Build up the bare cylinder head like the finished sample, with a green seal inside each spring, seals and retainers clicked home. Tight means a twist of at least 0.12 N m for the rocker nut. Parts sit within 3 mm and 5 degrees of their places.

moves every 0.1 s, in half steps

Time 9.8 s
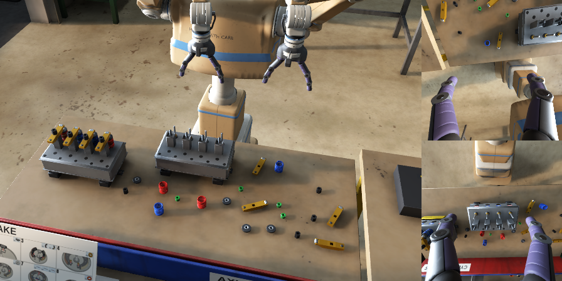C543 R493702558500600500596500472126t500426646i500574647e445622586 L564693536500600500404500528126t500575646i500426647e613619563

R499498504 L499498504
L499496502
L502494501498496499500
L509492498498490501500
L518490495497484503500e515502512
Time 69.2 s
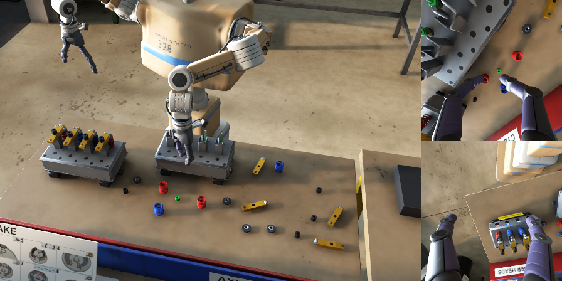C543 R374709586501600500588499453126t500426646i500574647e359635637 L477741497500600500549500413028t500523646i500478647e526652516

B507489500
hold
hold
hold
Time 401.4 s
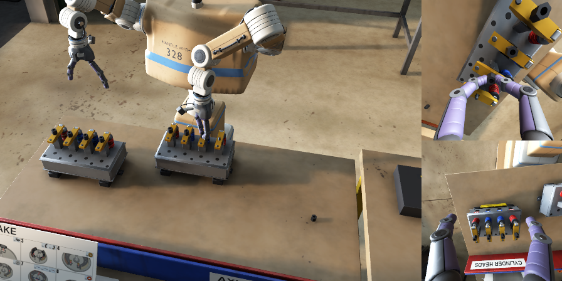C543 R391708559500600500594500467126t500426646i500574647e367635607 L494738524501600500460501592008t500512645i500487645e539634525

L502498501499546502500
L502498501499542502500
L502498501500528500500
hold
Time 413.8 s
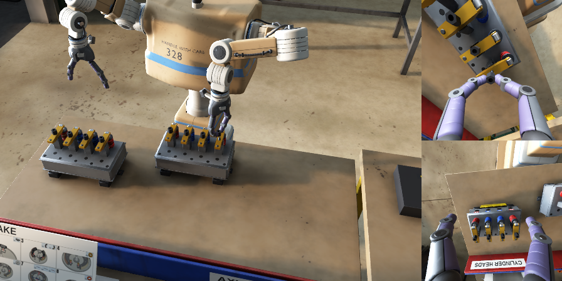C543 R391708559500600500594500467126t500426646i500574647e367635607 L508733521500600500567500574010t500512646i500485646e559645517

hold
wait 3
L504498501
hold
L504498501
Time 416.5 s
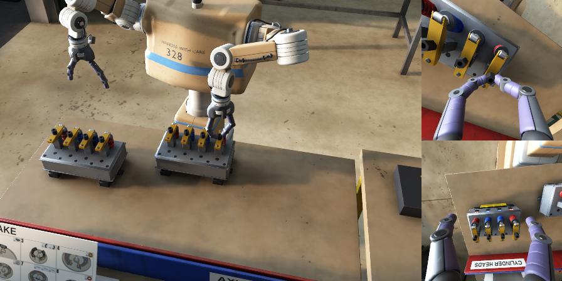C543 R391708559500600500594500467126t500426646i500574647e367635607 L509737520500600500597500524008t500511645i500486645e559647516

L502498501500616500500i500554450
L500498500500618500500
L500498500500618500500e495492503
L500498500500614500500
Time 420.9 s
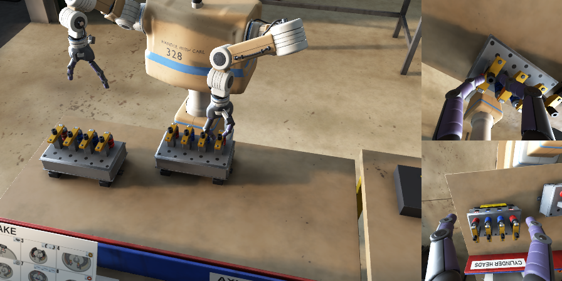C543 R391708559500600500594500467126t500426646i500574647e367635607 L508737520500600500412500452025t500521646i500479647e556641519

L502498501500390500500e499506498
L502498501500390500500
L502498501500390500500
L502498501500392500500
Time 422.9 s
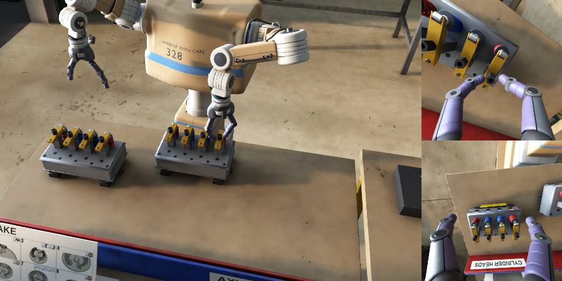C543 R391708559500600500594500467126t500426646i500574647e367635607 L509737520500600500594500533024t500521646i500480647e559646516

Lt500496501i500506500
hold
Lt500495500i500506499
Lt500494500i500501500
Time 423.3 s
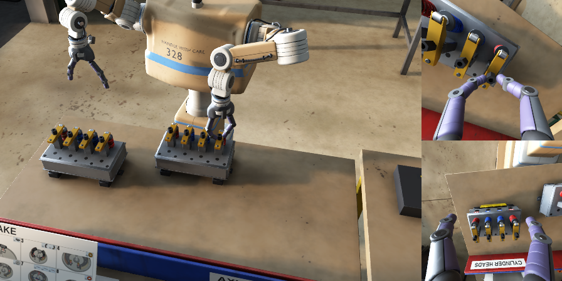C543 R391708559500600500594500467126t500426646i500574647e367635607 L509737520500600500594500533015t500516646i500484647e559646516

Lt500494500
Lt500495500
Lt500484492i500526487
L501498502t500469480i500547467
L501498502500502500500t500460467i500556446
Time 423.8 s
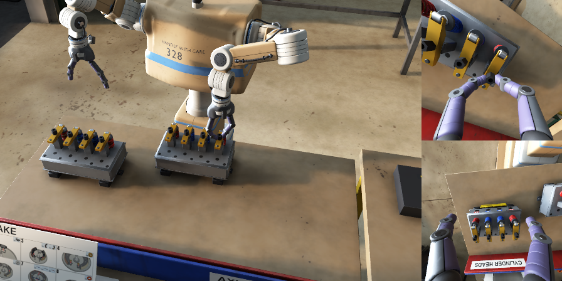C543 R391708559500600500594500467126t500426646i500574647e367635607 L509737520500600500595500533009t500511645i500485646e559646516

L501496502500518500500t500461468i500555448
L501496502500542500500t500461469i500555448
L500496500500574500500
L500496500500600500500t500462470i500556448e496490505
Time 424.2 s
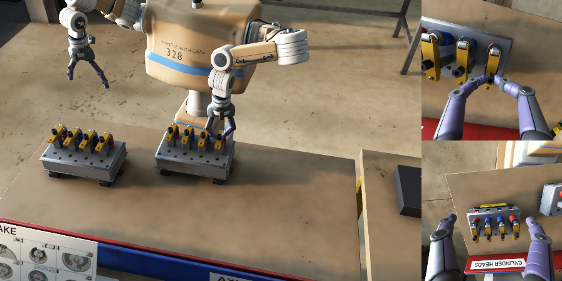C543 R391708559500600500594500467126t500426646i500574647e367635607 L509738520500600500600500494008t500510645i500485646e559647516

L499496502500612500500
L499496502500616500500
L499496502500614500500
L499496504500616500500e493488504
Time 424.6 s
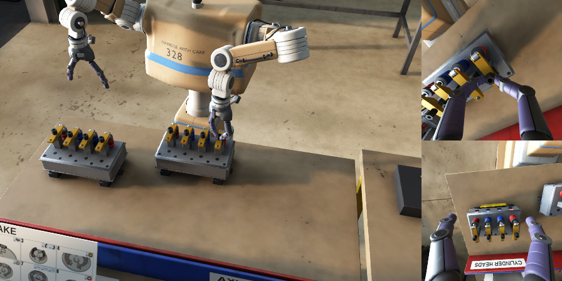C543 R391708559500600500594500467126t500426646i500574647e367635607 L509738520500600500563500422008t500510645i500485646e558645516

L499496504498616499500
L499496504498616499500
L501496504500616500500
L501496504500614500500e494490507
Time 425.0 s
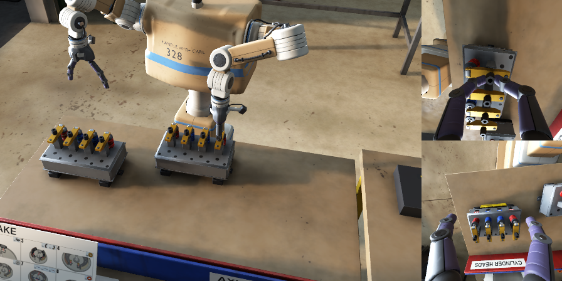C543 R391708559500600500594500467126t500426646i500574647e367635607 L508738520500600500484500401008t500510645i500485646e557643517

L501496504498616499500
L503496505498616499500
L503496505500614500500
L503496505500614500500e496490505
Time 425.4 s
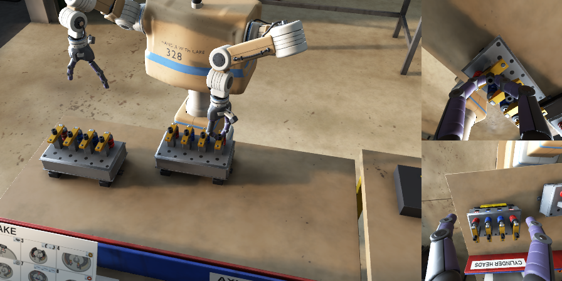C543 R391708559500600500594500467126t500426646i500574647e367635607 L508738520500600500416500446008t500510645i500485646e556642518

L503496505500616500500
L505496504498616499500
L505496504499616502500
L505496504499616502500e498490506
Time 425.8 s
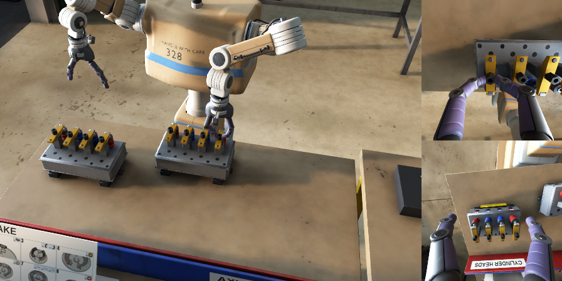C543 R391708559500600500594500467126t500426646i500574647e367635607 L508738521500600500403500526008t500510645i500485646e556640519

L506496502500616500500
L506496502500616500500
L504496501500614500500
L504496501500616500500e498492506
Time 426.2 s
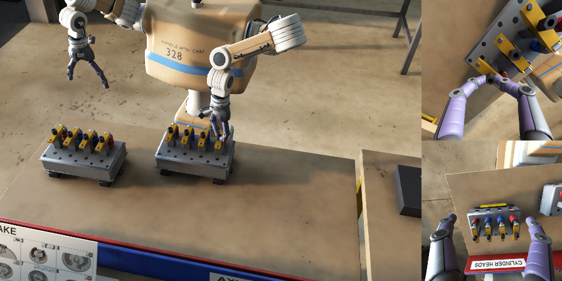C543 R391708559500600500594500467126t500426646i500574647e367635607 L509738521500600500445500584008t500510645i500485646e555638520

L504496499499616502500
L504496499499608502500
L502496499500576500500
L502496501500542500500
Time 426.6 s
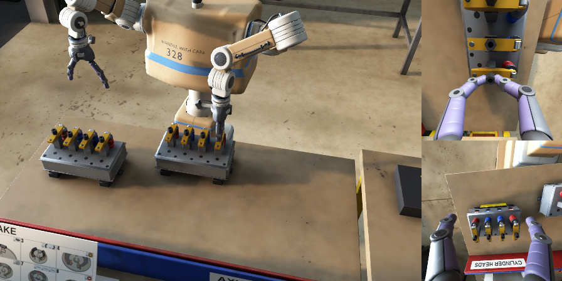C543 R391708559500600500594500467126t500426646i500574647e367635607 L509738521500600500519500598008t500510645i500485646e555637521

L502494501500516500500
hold
hold
L502496501500496500500t500469479i500548464
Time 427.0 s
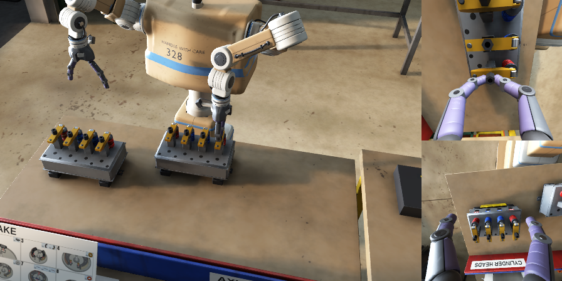C543 R391708559500600500594500467126t500426646i500574647e367635607 L509738521500600500523500597008t500510645i500485646e555637521

L500496500500494500500t500488495i500520492
L502496501500486500500t500501500i500499500e497496503
L501496502500474500500t500503500i500497500
L501496502500442500500t500504499i500495500
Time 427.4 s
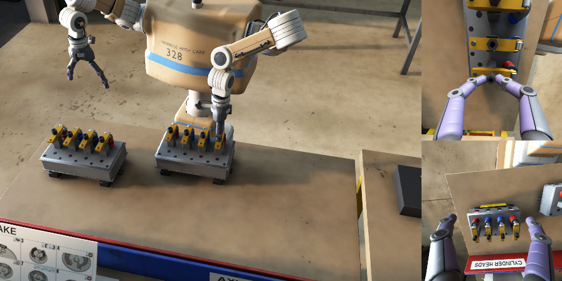C543 R391708559500600500594500467126t500426646i500574647e367635607 L509738521500600500508500600015t500514646i500483647e555636522

L499498502500410500500t500507500i500495500
L499498502500394500500t500507500i500496500
L501498502500390500500t500504501i500499500e500506494
L501498502499390502500
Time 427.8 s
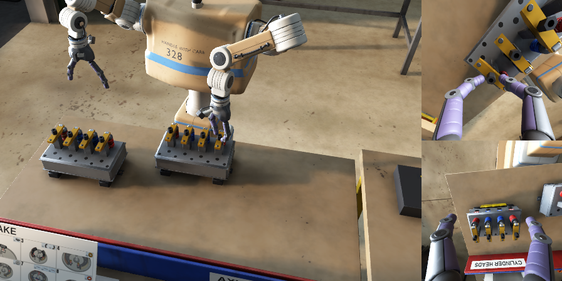C543 R391708559500600500594500467126t500426646i500574647e367635607 L509737521500600500437500577025t500521646i500479647e555638520

L499498502499390502500
L499498502500392500500
L500498500500388500500e497506497
L502498501500392500500
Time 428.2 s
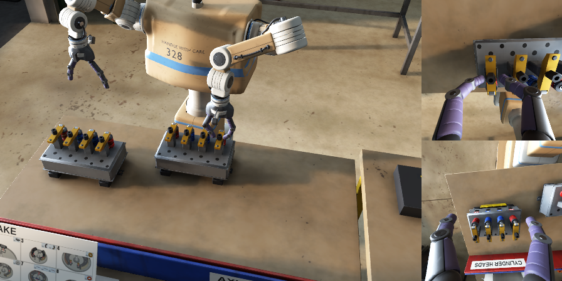C543 R391708559500600500594500467126t500426646i500574647e367635607 L508738520500600500400500509025t500521646i500479647e556640519

L502498501500390500500
L502498501500390500500
L502498501500390500500e499506498
L502498501500390500500
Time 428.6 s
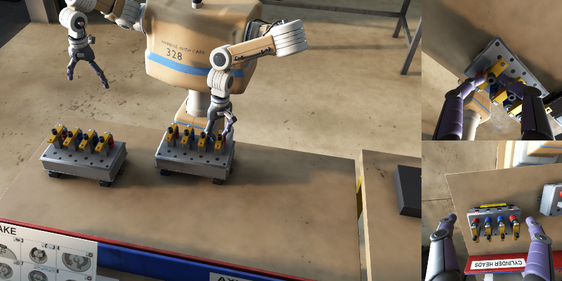C543 R391708559500600500594500467126t500426646i500574647e367635607 L508738520500600500424500435025t500521646i500479647e556641518

L502496501500392500500
L502498501500390500500
L502498501500390500500e499508496
L504498501500392500500
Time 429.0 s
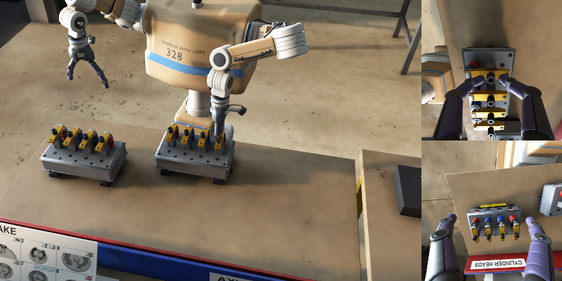C543 R391708559500600500594500467126t500426646i500574647e367635607 L508738520500600500493500400025t500521646i500479647e557643518

L504498501500392500500
L504498501500390500500
L504498501500388500500e501504498
L503498503500388500500
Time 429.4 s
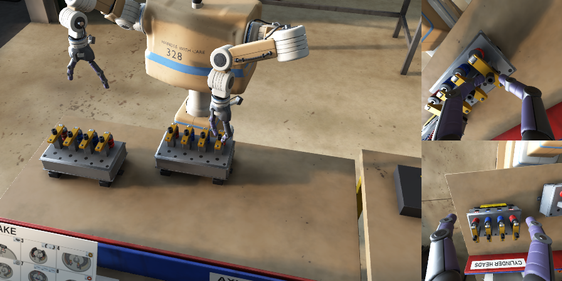C543 R391708559500600500594500467126t500426646i500574647e367635607 L509738520500600500567500425025t500521646i500479647e558644517

L503498505500392500500
L503498503500392500500
L503498503500392500500e501506496
L503498503500390500500
